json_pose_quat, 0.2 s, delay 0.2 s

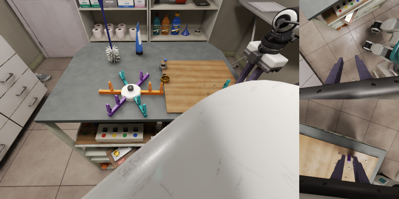R 166 -628 48, 0 0 -100, -84 54 0, 27. L 359 180 177, 0 0 -100, -88 -48 0, 40. Base. Head -42 50. Camera 127 -52 451, 47 -43 -77, -67 -74 0
{"right": {"position": [0.166, -0.628, 0.048], "rotation": [0.001, 0.482, -0.876, 0.001], "gripper": 0.027}, "left": {"position": [0.359, 0.180, 0.177], "rotation": [0.002, 0.861, -0.509, 0.000], "gripper": 0.040}, "base": [0.000, 0.000, 0.000], "head": [-0.737, 0.878]}

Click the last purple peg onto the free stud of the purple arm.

{"right": {"gripper": 0.000}, "head": [-0.735, 0.878]}
